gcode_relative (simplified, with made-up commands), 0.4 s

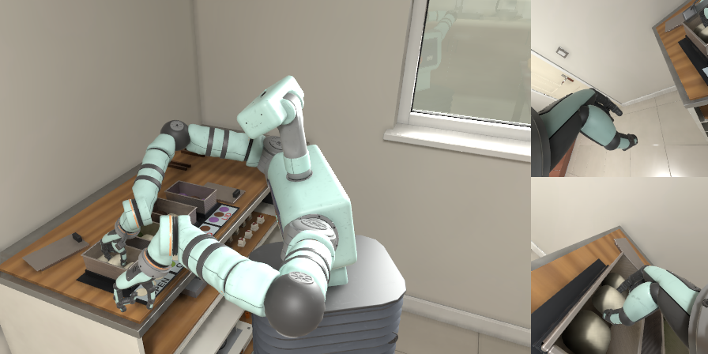R 569 -50 63, 0 0 -100, 84 -55 0, 21, tips 13 16 105, 13 62 105, 6 37 56. L 461 271 184, 0 0 -100, -100 0 0, 26, tips 13 -13 105, 12 -65 105, 6 -37 62. Base. Camera 288 990 849, -12 -88 -47, -99 14 -1

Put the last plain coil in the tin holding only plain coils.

T1 G91 G1 X0.0 Y0.0 Z0.0 A0.0 B0.0 C0.0 S24.6
T1 M100 (thumb) -0.2 -6.2 1.0
T1 M100 (index) -0.8 6.3 0.9
T2 G91 G1 X0.0 Y0.0 Z0.0 A0.0 B0.0 C0.0 S25.3
